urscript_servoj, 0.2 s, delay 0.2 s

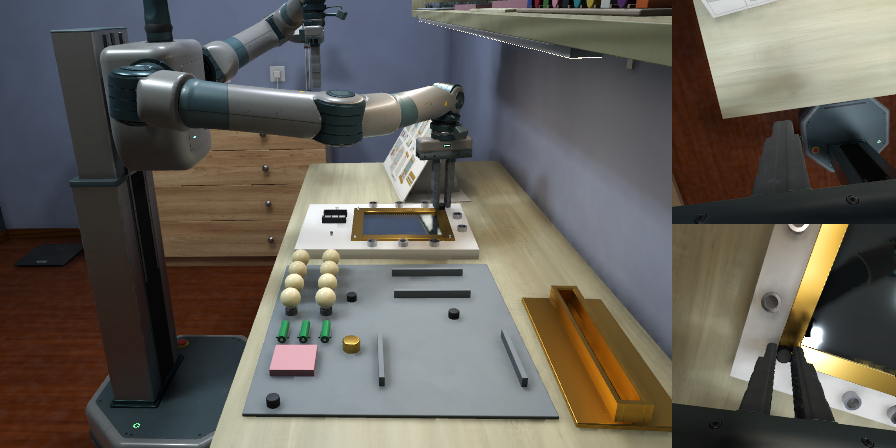R joints 84 11 -85 61 82 -90 -50, 741 -51 47, 0 0 -100, -99 -17 0, 18. L joints 120 67 -87 129 -61 106 -114, 403 340 301, 0 0 -100, 0 -100 0, 0. Torso joints 638. Base. Camera 557 -1406 512, -6 93 -36, 100 5 -3
servoj([1.4602, 0.1935, -1.4793, 1.0698, 1.4397, -1.5740, -0.8726]) # right
rq_move(220) # right
servoj([2.0905, 1.1642, -1.5116, 2.2437, -1.0666, 1.8433, -1.9813]) # left
rq_move(255) # left
set_torso([0.638])
set_base([0.000, 0.000, 0.0000])

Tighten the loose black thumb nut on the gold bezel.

servoj([1.4644, 0.1947, -1.4705, 1.0768, 1.4365, -1.5869, -0.1802]) # right
rq_move(232) # right
servoj([2.1002, 1.1594, -1.5068, 2.2343, -1.0553, 1.8527, -1.9809]) # left
set_torso([0.632])
set_base([0.000, 0.000, 0.0002])
